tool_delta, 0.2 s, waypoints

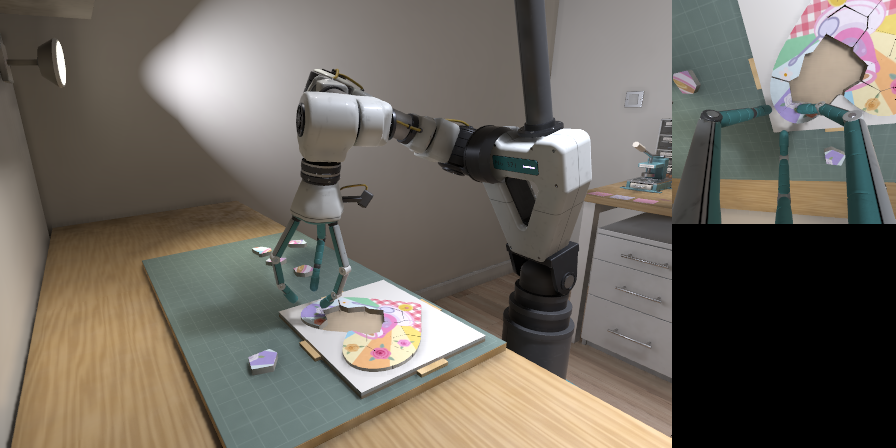R -53 310 632, -12 99 11, -16 9 -98, 44, tips 0 -28 199, 25 15 199, -24 14 199. Base. Camera 1169, -1 28 96, 100 3 0

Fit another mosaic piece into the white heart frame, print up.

R467444502497504491495t500503500i497498500m503498500 B500500500
